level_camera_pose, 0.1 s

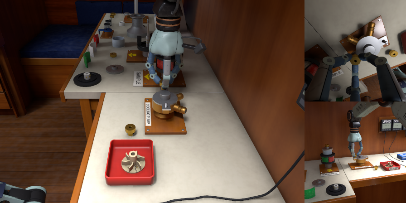R 42 318 569, 0 100 0, -85 0 -52, 20, tips 0 -17 146, 16 9 146, -16 9 146. Camera 410, 1 56 83, 100 -2 0
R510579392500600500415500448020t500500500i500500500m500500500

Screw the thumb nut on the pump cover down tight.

R510579392500600500410500456005t500512494i484493492m514490492
